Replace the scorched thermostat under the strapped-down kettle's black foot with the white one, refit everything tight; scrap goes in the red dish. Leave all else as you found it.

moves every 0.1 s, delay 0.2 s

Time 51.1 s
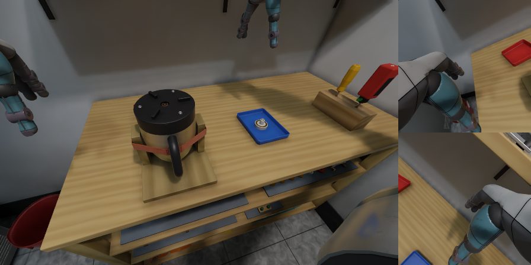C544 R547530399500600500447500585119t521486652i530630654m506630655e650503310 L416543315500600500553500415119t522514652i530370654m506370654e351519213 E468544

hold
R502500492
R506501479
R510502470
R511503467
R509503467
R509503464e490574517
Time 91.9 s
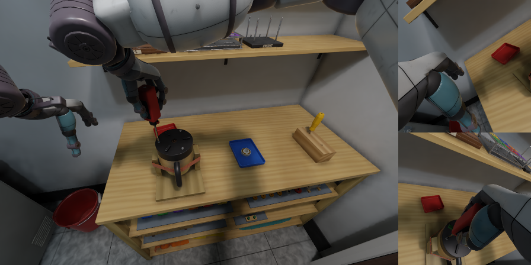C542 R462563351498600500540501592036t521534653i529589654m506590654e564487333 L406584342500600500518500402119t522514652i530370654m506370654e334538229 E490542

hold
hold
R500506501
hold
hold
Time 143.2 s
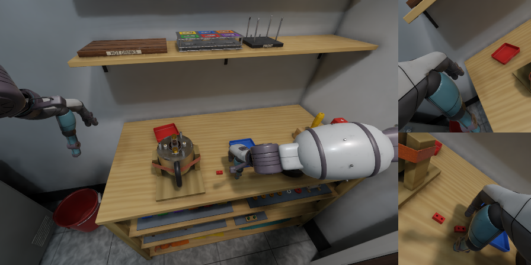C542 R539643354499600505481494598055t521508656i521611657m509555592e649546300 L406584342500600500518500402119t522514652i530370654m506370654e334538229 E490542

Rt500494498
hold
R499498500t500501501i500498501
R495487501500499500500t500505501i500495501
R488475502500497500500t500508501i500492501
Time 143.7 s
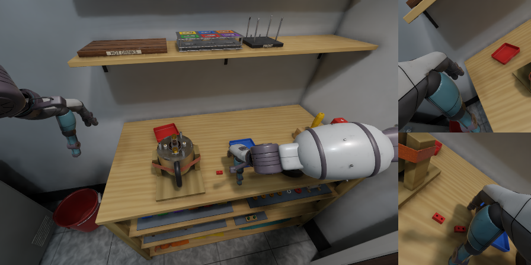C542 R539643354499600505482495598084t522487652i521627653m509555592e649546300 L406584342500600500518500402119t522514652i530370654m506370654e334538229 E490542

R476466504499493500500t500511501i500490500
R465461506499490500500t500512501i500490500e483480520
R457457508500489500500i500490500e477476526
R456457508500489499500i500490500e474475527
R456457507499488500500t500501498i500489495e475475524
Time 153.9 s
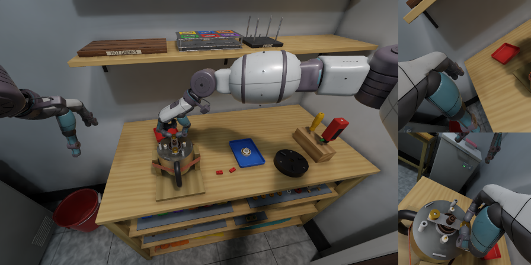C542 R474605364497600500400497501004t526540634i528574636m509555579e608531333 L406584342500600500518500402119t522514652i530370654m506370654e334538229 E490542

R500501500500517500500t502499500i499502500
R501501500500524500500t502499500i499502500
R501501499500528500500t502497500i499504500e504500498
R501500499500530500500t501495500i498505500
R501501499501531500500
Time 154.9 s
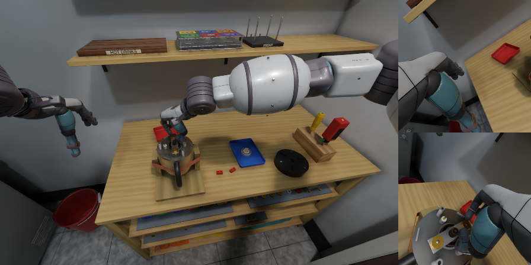C542 R475605363497600502429496570013t526535633i526581636m509555581e609529333 L406584342500600500518500402119t522514652i530370654m506370654e334538229 E490542

R500500500
Rt499499500i500499500m499501503
R500500500t499503500i500496500
R500501500i501495500
Rt500504500i501495500m500500501
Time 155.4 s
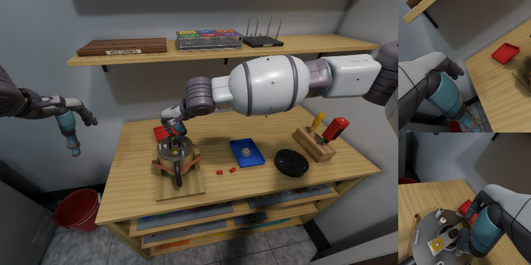C542 R475605364497600503430496571010t525537633i526580635m509554592e608529333 L406584342500600500518500402119t522514652i530370654m506370654e334538229 E490542

R500501500t501500500i500495500
Rt500501499i500498499
Rt501510495i502490495m500500497
Rt502519491i503483490m500499496
Rt503522489i504480488
R500500500500494500500m500500496
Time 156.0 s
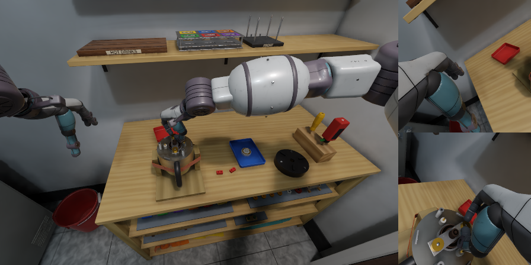C542 R475605364497600503430496571004t524540633i527574635m508554591e608529333 L406584342500600500518500402119t522514652i530370654m506370654e334538229 E490542

R500500500500486500500t503523488i505478487m500500496
R500501500500480500500m500500496e503493497
R499501500500477500500m500500496
R499501500500476500500
R499501501500475500500i505477486m501500496
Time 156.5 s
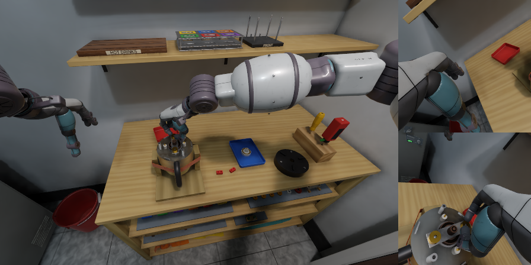C542 R475605364497600502417496555003t525541633i527575636m508553585e610528332 L406584342500600500518500402119t522514652i530370654m506370654e334538229 E490542

R499501501500475500500
R499500501500476500500m500501497
R499501501500478500500
R499501500500480500500e494513504
R499501500500486500500m500501499
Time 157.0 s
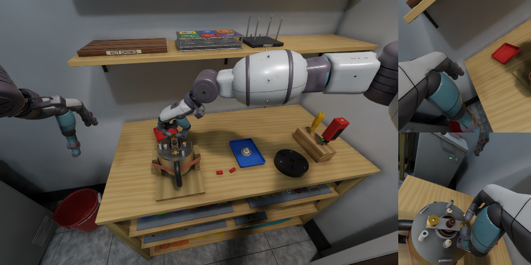C542 R474605364496600501401496515004t525540633i527574636m509554580e610529332 L406584342500600500518500402119t522514652i530370654m506370654e334538229 E490542

hold
hold
hold
R500501500499504500500t501514493i503486492
R500500500499508500500t500503499i500497499
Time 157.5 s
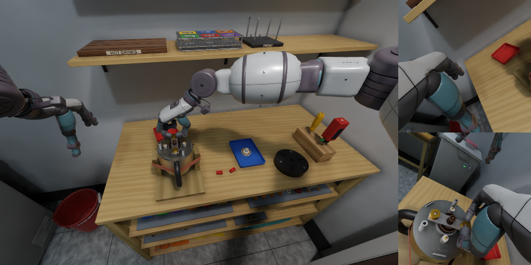C542 R474605364496600501400496499004t525540633i527574636m509555579e608532333 L406584342500600500518500402119t522514652i530370654m506370654e334538229 E490542

R500500500500509500500t500499500i500501500
R500500500501509500500
R500500500500510500500t501499500i500502500e502488498
R500499500500509500500t501499500
R500494500500506500500t500496500i499504500
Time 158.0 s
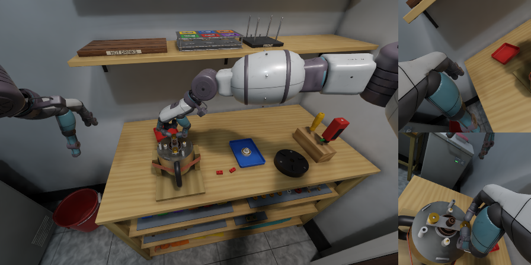C542 R474605364497600501401497513006t525539633i527575636m509555579e609530333 L406584342500600500518500402119t522514652i530370654m506370654e334538229 E490542

R500490500t500496500
R500485500t500497500m500499503
R500483500t500501500m500500507
R500483500t499502500m500500507e501489498
R500484500m500500508
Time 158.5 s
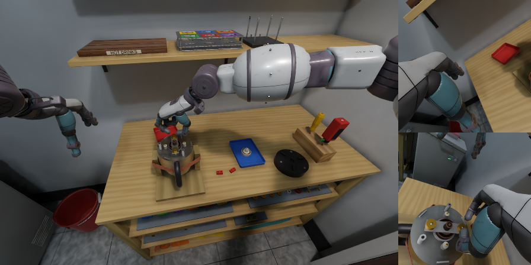C542 R474600364497600501402496520012t525535633i526579636m509555581e610526332 L406584342500600500518500402119t522514652i530370654m506370654e334538229 E490542

R499490499m500500507
Rm500499506
R500500500m500500503
hold
hold
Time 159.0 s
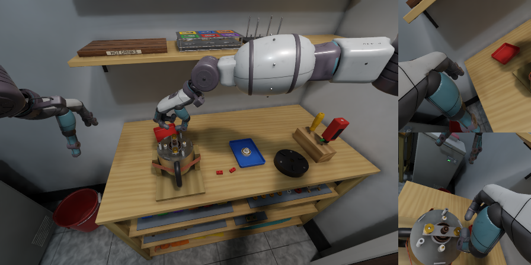C542 R474595364497600501402497520010t524537633i526580636m509554592e610522331 L406584342500600500518500402119t522514652i530370654m506370654e334538229 E490542

hold
R500497500
R500495500
hold
Rm500500501
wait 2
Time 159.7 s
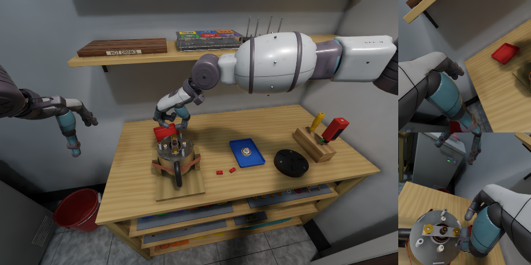C542 R474594364497600501402496520010t524537633i526580636m509554592e610522331 L406584342500600500518500402119t522514652i530370654m506370654e334538229 E490542

Rt500499501i500502502
Rt500491510i497512512
Rt500476519i496530519
Rt501463518i496541514
Rt499462509i499535504
Rt498473501i500517499
Rt497487498i500508498
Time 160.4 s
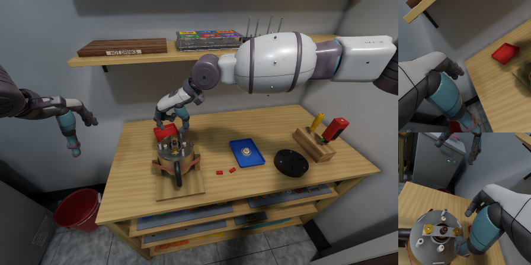C542 R474594364497600501402497520047t524514652i521610655m509554593e610522331 L406584342500600500518500402119t522514652i530370654m506370654e334538229 E490542

Rt498494498
Rt499498499
R500500500500506500500t499506501i500497501
R500500500500516500500t500510501i500494501
R500500499499525500500t500512501i500491501e501491498
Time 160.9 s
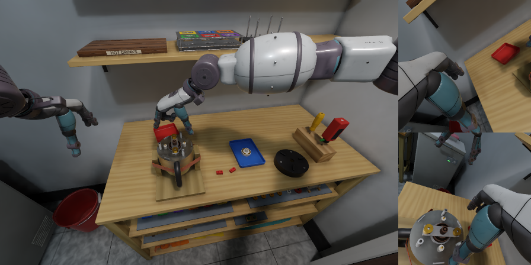C542 R474594364497600501402497520084t522487652i521628653m509554593e610522331 L406584342500600500518500402119t522514652i530370654m506370654e334538229 E490542

R500500498499529500500t500511500i500490500e501510501
R500500499499531500500t500511500i500494499e501528504
R500500501500535500500t500511500e495531507
R500501501500540499500t500511500i500496499
R499500499499543499500t500511500i500493499
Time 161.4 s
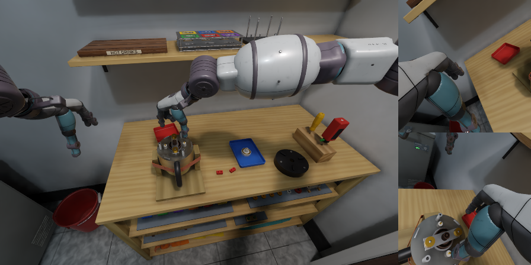C542 R474594363497600500419497558060t521503653i522613656m509554593e611524331 L406584342500600500518500402119t522514652i530370654m506370654e334538229 E490542

R499499498499545499500t500511500i500490500
R499500499499546498500t500510500i500490500e458495517
R500501499499546498500t500509500i500489500e451491517
R500500499499545498500t500508500i500489500e448487515
R500502499499545497500t500508500i501489500e448488513
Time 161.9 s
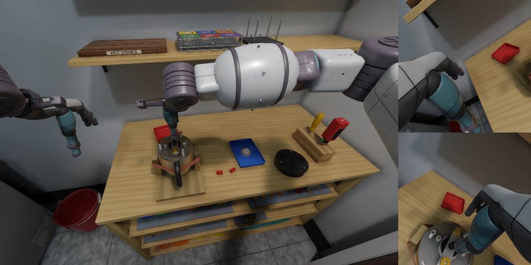C542 R475594363496600500482500598039t521520653i522602655m509554593e597529338 L406584342500600500519500402119t522514652i530370654m506370654e334538229 E490542

R499499499499545497500t500508500i501489500e446474509
R499501498498544498500t500509500i501489500e446455502
R500503498498537498500t500509500i501489500e455455498
R500502500499528498500t500510500i501489500e465464496
R502509498498517498500t500503499i500495499m500500499
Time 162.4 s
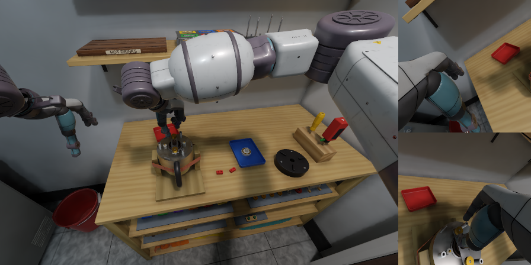C542 R475595362497600499558503581018t521532653i523585655m509554593e572518342 L406585342500600500518500402119t522514652i530370654m506370654e334538229 E490542

Rt502516495i503483495m500500497
Rt500501500i500498500m499500500
Rt500500501i500500501m500500501e498495499
R500499500t499496503
Rt501511497i502489497m500500498
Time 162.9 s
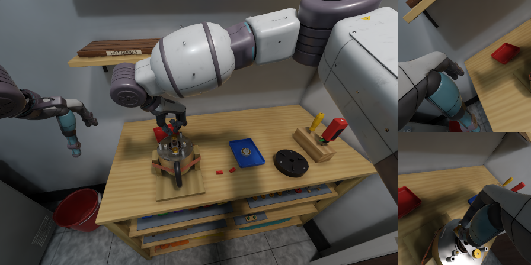C542 R475597363498600499578502562000t522547651i525568652m509554591e563510342 L406585342500600500519500402119t522514652i530370654m506370654e334538229 E490542

Rt500501500i500500501m499500500
Rt500502500i500499501m500500501
Rt499499502i499501502m500500501
Ri500496501
Rt500504500i501495500
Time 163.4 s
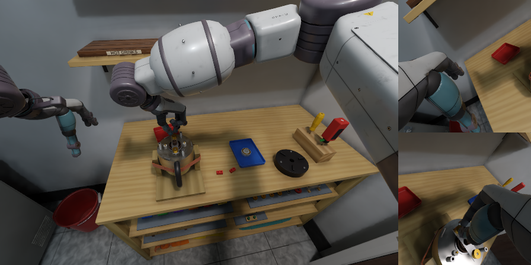C542 R475596363498600499578502563000t522546652i525570655m508554593e562508341 L406584342500600500518500402119t522514652i530370654m506370654e334538229 E490542

Rt500505499i501495499
Rt500506498i501494498m500500498
Rt500507498i501492498m500499496
Rt500503499i500496499
Rm500500496
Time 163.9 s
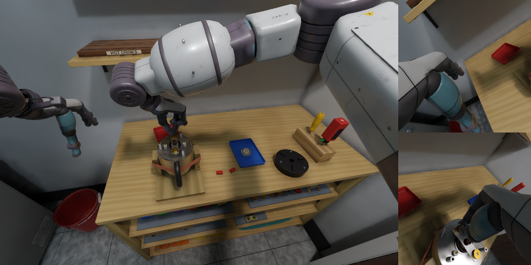C542 R475596363498600499578502563000t521549653i525566655m508555592e562508341 L406584342500600500518500402119t522514652i530370654m506370654e334538229 E490542

Rm500500496
hold
R500501500i501497499m500500498
R500501500500501499500e495494499
R500506500e491489497
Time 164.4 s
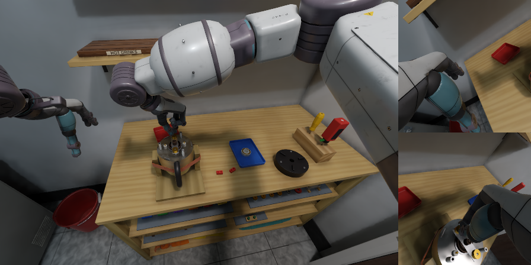C542 R475596363498600499578502563000t521549653i525565655m508554586e562508341 L406584342500600500518500402119t522514652i530370654m506370654e334538229 E490542

R500512500e490492498
R500514500501497500500e497498500
R500513500500492500500e502503501
R500515501499477500500t500503499e514503500
R500514502498460500500e533506499
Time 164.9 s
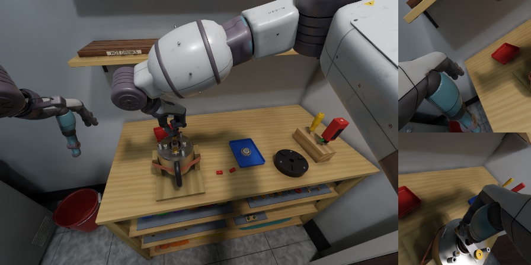C542 R475599363499600500577500564000t521549653i525565655m508554585e560505341 L406584342500600500518500402119t522514652i530370654m506370654e334538230 E490542

R500513502498448500500t500506498i501494498m500501499e548509497
R499513501499443501500t500507498m501501497e554507493
R499513501499442501500t501507498i501494498m501500496e556507490
R499513500498443501500t501508498i501494498m500500496e557510488
R499513500498447500500e550513489
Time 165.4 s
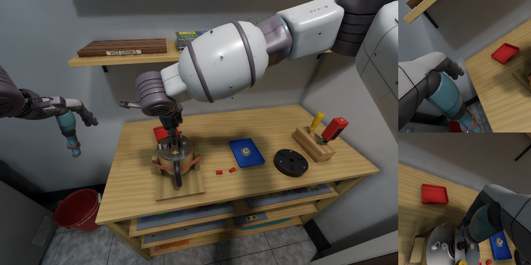C542 R475599364501600500509500600000t521548653i525564655m509555583e576504339 L406584342500600500518500402119t522514652i530370654m506370654e333538230 E490542

R499513500499452501500m500501498e539512490 Le500502501
R500513500499456501500e527507491
R500513499498463500500m500501498
R500513499498469500500
R500513500498471500500
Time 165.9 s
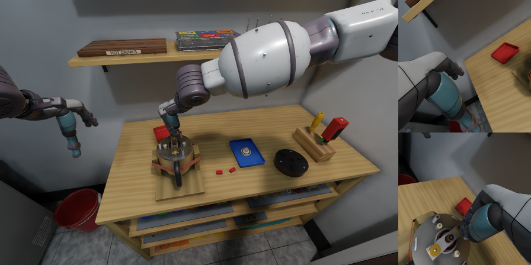C542 R474599364502600500430501572000t521549653i525564655m509556580e598505333 L406584342500600500518500402119t522514652i530370654m506370654e333538230 E490542

R501513500499472500500e504509501
R500513500499472500500e503519504
R500513500499472500500e508539507
R500513500498472500500e509555509
R501513499498473500500e505559509
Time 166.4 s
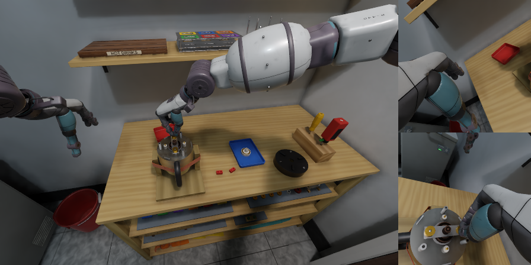C542 R474599364502600501404502529000t521548653i525563654m509556578e602507332 L406584342500600500518500402119t522514652i530370654m506370654e334538230 E490542

R501507500499480499500e501541506
R501500500
R500495500499501500500
R501493500500508500500
R501494500500516500500
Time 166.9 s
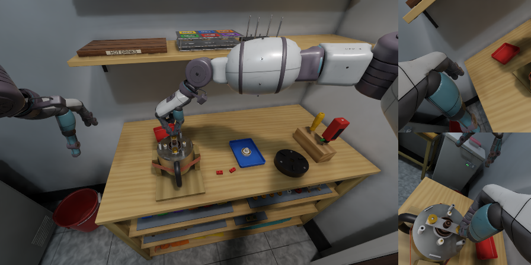C542 R474598363502600501400502497000t521549653i525564655m509556578e605526334 L406584342500600500518500402119t522514652i530370654m506370654e334538229 E490542

R501497499500525500500
R500500499500530500500e502472494
R500500500500531500500e500485497
R500500500501532500500e502511501
R501503499501534500500e500530505
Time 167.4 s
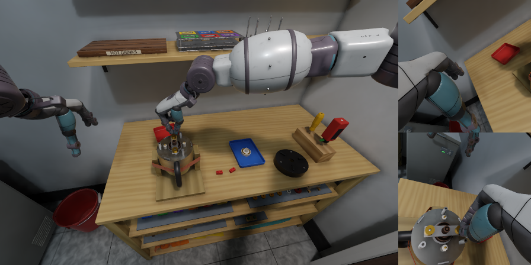C542 R474597364502600499406502535000t521549653i525564655m509556578e607518332 L406584342500600500518500402119t522514652i530370654m506370654e334538229 E490542

R501499501501536500500t501503499i501498499m500499502
R501501500500540500500m500499504
R500501499501544499500m500499505
R499501498501548499500t500502499e462495515
R499500499501552499500i500498500m500500503
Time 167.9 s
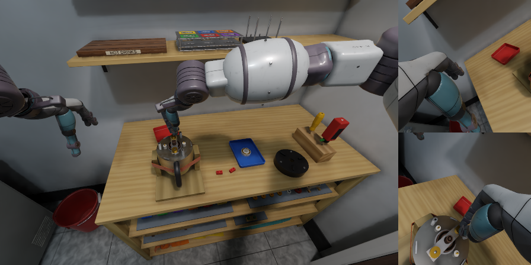C542 R475596363500600498447502585000t521549653i526565655m509555581e604524334 L406584342500600500518500402119t522514652i530370654m506370654e333538229 E490542

R499500499500555498500e443497518
R500501498500556498500e439498516
R499500498500557497500e436477510
R499499499500557497500t501503499e435463504
R499502499500544497500i500497499e449473501
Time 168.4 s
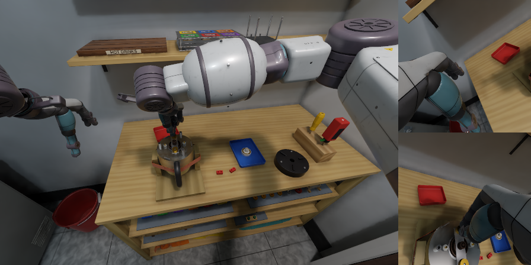C542 R475596363497600498538503592000t521548653i525565655m509555585e582523341 L406584342500600500518500402119t522514652i530370654m506370654e334538229 E490542

R500512498500523498500
R501513500500504499500
R503516499499494499500
R502516499498479499500
R500516499498461499500i500501500e529498497
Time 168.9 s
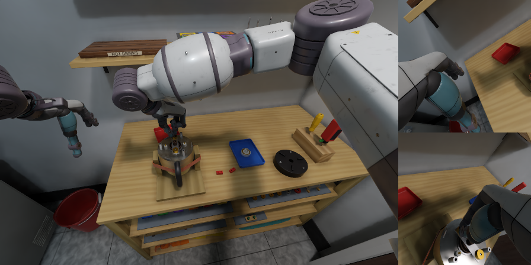C542 R475599364498600501577501564000t521547653i525563654m509555585e563516343 L406585342500600500519500402119t522514652i530370654m506370654e334539230 E490542

R500516500498448499500e541494493
R501516500498443499500t501504498e552500491
R501516500497443499500i501502501e556506489
R501516500497443499500t500503499e558510487
R500516500497445500500i500503501e549509486
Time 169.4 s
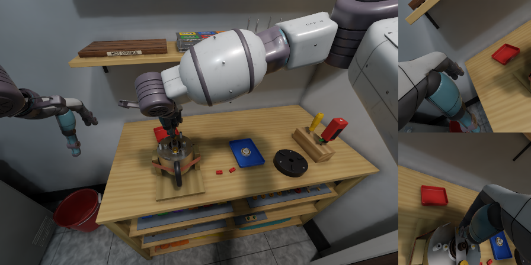C542 R474598364500600501512499599000t521546653i526561654m509555585e578510340 L406584342500600500518500402119t522514652i530370654m506370654e334538230 E490542

R501515500498450500500e541509487
R501515499498455500500e531509490
R501516500498461499500i500504501
R501516500498466499500i500504501
R501516500498469499500t501503498
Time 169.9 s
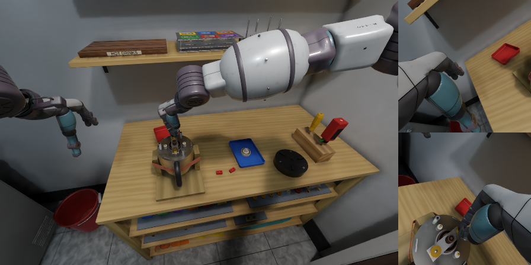C542 R474598364501600500431500572000t520545653i526560654m509555585e601511334 L406584342500600500518500402119t522514652i530370654m506370654e333538230 E490542

R501515500499470499500
R501515501499470499500
R501515500499470499500t500503499i500505501e502533506
R501515500499471499500e501548508
R502512500499474499500i500506502e500549507
